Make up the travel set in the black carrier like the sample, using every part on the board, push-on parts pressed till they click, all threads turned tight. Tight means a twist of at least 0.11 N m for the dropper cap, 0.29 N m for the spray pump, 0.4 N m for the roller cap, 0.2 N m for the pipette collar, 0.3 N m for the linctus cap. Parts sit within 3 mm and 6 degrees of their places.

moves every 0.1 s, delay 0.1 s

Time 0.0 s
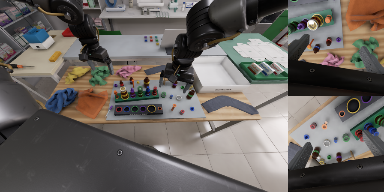C555 R536595328500600500405500531110e573487290 L443591356500600500405500531110e394499324 E518555

hold
B499500504
B498500513
B497500527
L498500499 B495500540
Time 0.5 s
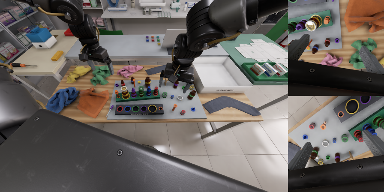C555 R536595328500600500405500531110e573487290 L443591356500600500405500531110e394499324 E518555

L497500499 B493500553
R497499499 B491500562
R498499499 B490499569
B490499573
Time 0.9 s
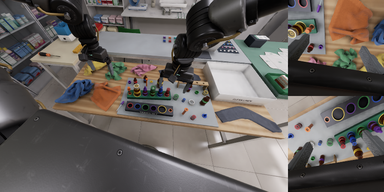C555 R536595328500600500405500531110e575487288 L442591356500600500405500531110e397499327 E518555

B490499575
L500500500 B490499576
R500500500 B490499573
B490499568
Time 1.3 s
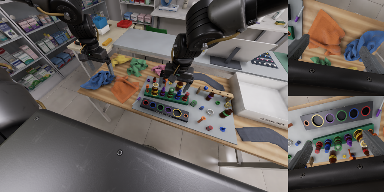C555 R536595329500600500405500531110e573487290 L442591356500600500405500531110e394499323 E518555

L501499499 B491499562
B493500553
B495500541
R502501500 L502500501 B496500529
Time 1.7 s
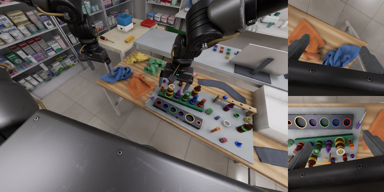C555 R536595329500600500405500531110e575488289 L442591356500600500405500531110e396499326 E518555

B498500516
R503500500 L503500501
hold
hold
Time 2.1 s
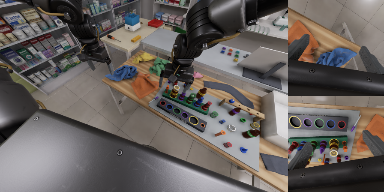C555 R536595329500600500405500531110e573487290 L443591356500600500405500531110e394499324 E518555

hold
hold
hold
hold
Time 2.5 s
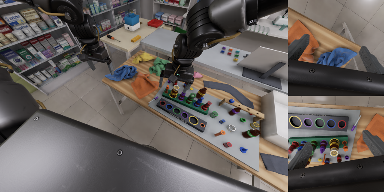C555 R536595329500600500405500531110e573487290 L443591356500600500405500531110e395499324 E518555

hold
E492499
E470498
E438495
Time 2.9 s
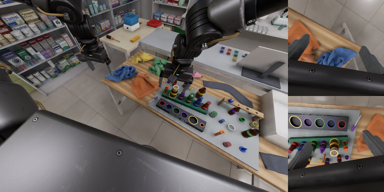C555 R533595330500600500404500528110e571488292 L438591354500600500404500527110e391499320 E516555

E404492
E378490
E364489
E366489
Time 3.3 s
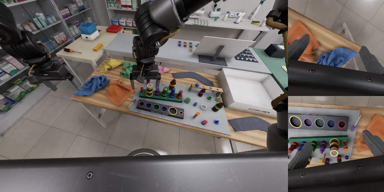C553 R486595333500600500402500482110e537488317 L391592312500600500402500482110e364499261 E490553

E384491
E413493
hold
hold
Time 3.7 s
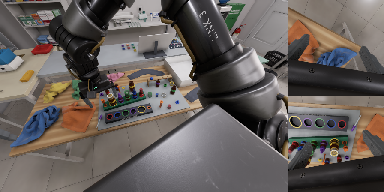C551 R446596318500600500418500443110e500489324 L368592260500600500418500443110e364500202 E466551

hold
hold
hold
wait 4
L498499498500502500500
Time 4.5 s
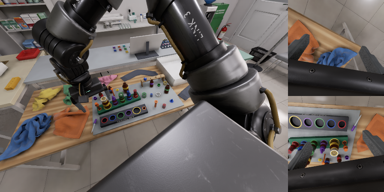C551 R444596316500600500419500441110e497489323 L367592256500600500420500441110e365500198 E464551

L497499497501504500500
L495499495502505500500e501498491
L494498493502507500500e502497489
L492497492502509500500e503496487
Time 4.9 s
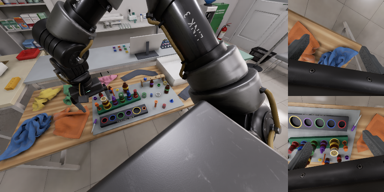C551 R444596316500600500419500441110e497489324 L365592254500600502415501447110e365500195 E464551

L492498491503511501500e502498484
L491498490504512501500e502499481
L490498488504514501500e503499478
L489498486504516501500e504500477
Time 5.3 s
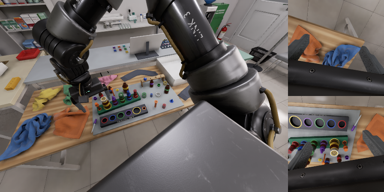C551 R444596316500600500419500441110e497489324 L361591250500600507407503462110e366499187 E464551

L490499486505517501500e504501475
L490500485506519501500e504502473
L491501485507520502500e504503471
L491502485507522502500e504506470
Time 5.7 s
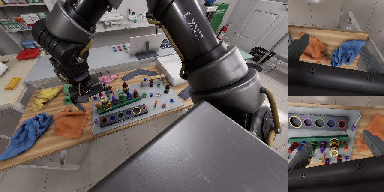C551 R444596316500600500419500441110e497489323 L358591245501599514401503485110e368499179 E464551

L493503485508524503500e505508470
L494505486509525504500e505510469
L496506488510526504500e505512469
L498508489510527505500e504516470
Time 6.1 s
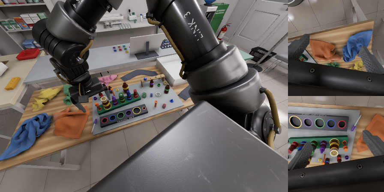C551 R444596316500600500419500441110e497489324 L355593238504596527403497524110e370504163 E464551

L500509491512528506500e505517471
L502510494513529508500e504520472
L503511497514530509500e503523474
L506512501514531510500
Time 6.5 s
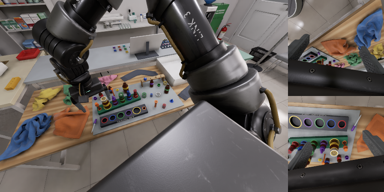C551 R444596316500600500419500441110e497489324 L355597235508591541421480559110e372512151 E464551

L508513504515531512500
L511513507516531513500
L512512510517531515500e500530483
L514511513518531516500e499532486
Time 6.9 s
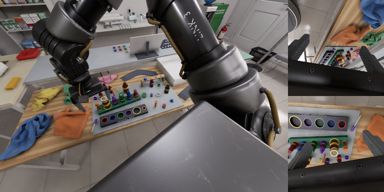C551 R444596316500600500419500441110e497489324 L359603238514582556459453578110e372524144 E464551

L515510517519531517500e497532491
L517510519519530518500e496530496
L518508521520529520500e496528498
L520506522520528520500e495527501
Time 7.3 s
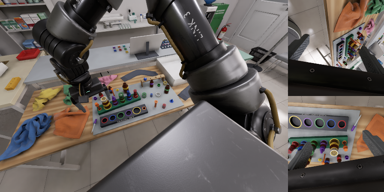C551 R444596316500600500419500441110e497489324 L366607246522569569507428569110e371536141 E464551

L521504524520527521500e494528503
L521502524520525522500e494526507
L521501524520524522500e492524508
L521499524520522522500e492519510
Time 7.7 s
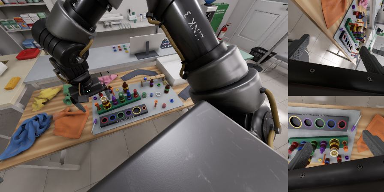C551 R444596316500600500419500441110e497489323 L374607256530556577551422537110e368547143 E464551

L522499523519521522500
L522498522518520522500
L521497521518519521500
L520496519518517520500e492513513
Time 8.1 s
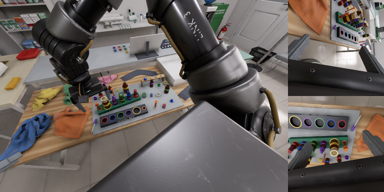C551 R444596316500600500419500441110e497489324 L383607265537545581579438498110e365554148 E464551

L518496517517515519500e492509513
L517495516516514519500e492506514
L517495515515513517500e492504514
L515495513513511516500
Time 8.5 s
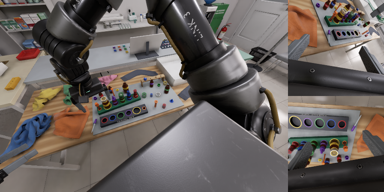C551 R444596316500600500419500441110e497489323 L390605272543537582589465470110e362557154 E464551

L514496511512510514500
L512497508511508513500
L510497507509507511500
L508497506508506509500e496499509
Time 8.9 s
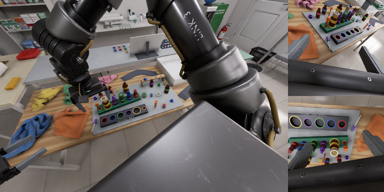C551 R444596316500600500419500441110e497489324 L395604276546533582588488455110e360559158 E464551

L507498505506505507500
L506498504505504506500
L504499503503503504500
L502499502502501502500
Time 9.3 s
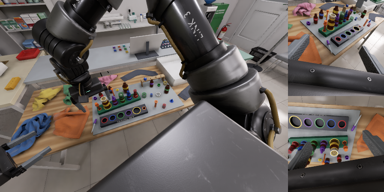C551 R444596316500600500419500441110e497489323 L397603278549531582586499449110e359559161 E464551

L501499500501500501500
L501500500
L500500500
hold
R500500500500500500460 L500500500500500500460
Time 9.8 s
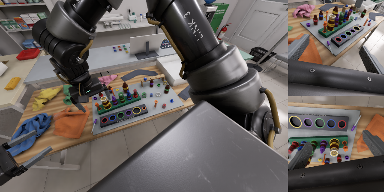C551 R444596316500600500419500441110e497489324 L398603278548531582586500449110e359559161 E464551

R507503503500503500460 L508502504500500500460
R519507508500507500460 L520505510500500500460
R533513515500511500460 L536509518500500500462
R545517521500515500460e529508533 L549512526e490520542
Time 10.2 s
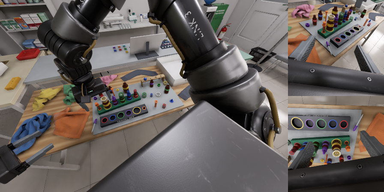C551 R447597318500600500417500445093e499489326 L401604280548531582586500449080e358560164 E464551

R552520524500519500463e537517544 L556513530
R556522525500520500500e545525551 L559514531
R556522525500520500500e548531549 L559514530499500500500
R555521524500520500500e551535545 L558514529
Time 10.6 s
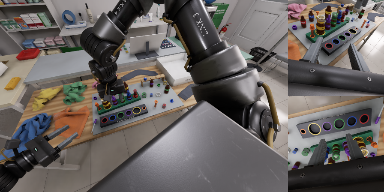C551 R470606328500600500405500470042e519499347 L425610293548531582586500449057e355574190 E464551

R555521524500520500500e554535538 L558514529
R555522524500519499500e558539534 L559515529
R555522524500519499500e560541527 L559515530
R555522524500520500500e563537519 L558515530
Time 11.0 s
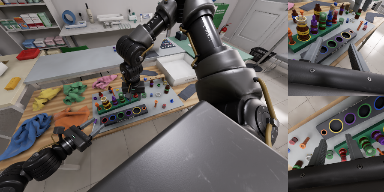C551 R493615338500600500400500497042e543515362 L450616305549531582586500449057e363591217 E464551

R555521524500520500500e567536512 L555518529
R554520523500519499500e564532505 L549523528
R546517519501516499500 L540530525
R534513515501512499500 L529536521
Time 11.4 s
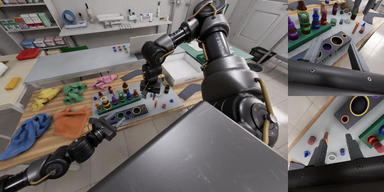C551 R515624348500600499403500525042e568528365 L471625317549531582586500449057e379607234 E464551

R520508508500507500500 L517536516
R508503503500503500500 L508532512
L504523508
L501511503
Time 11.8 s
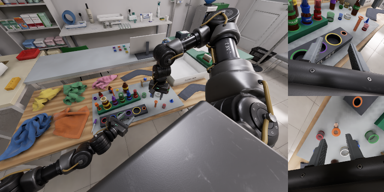C551 R522627351500600500406500534042e575530364 L478638324548531582586500449057e388614236 E464551

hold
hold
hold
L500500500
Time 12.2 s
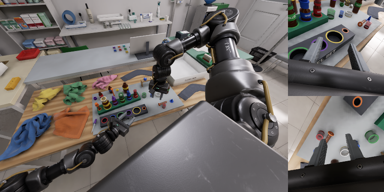C551 R522627351500600500406500534042e575530364 L478640324548531582586500449057e388615236 E464551

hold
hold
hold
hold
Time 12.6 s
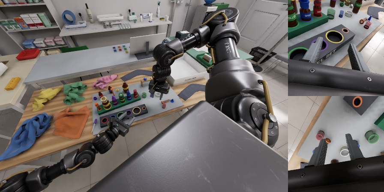C551 R522627351500600500406500534042e575530364 L478640324548531582586500449057e388615236 E464551

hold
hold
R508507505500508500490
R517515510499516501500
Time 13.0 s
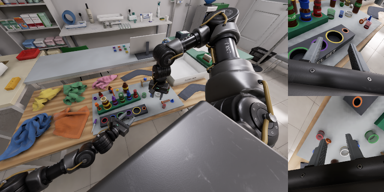C551 R522627351500600500406500534042e576531364 L479640324548531582586500449057e388615236 E464551

R529524516498525502500e541529491
R537530520498532503500e550535485
R540533522498535503500e549535481
R538532521498534502500
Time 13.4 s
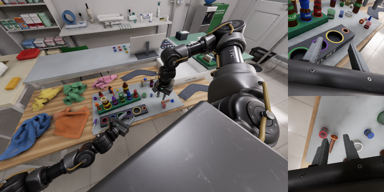C551 R534637358496600498426499567032e593543359 L478640324548531582586500449057e388614236 E464551

R530524517498527501500
R521517511499519501500
R511509506500510501500
hold
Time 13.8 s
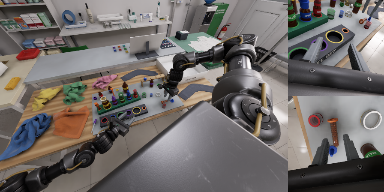C551 R546647364493600497453500588032e602549354 L478639324548531582586500449057e388614236 E464551

R500500500500500500500
hold
hold
hold
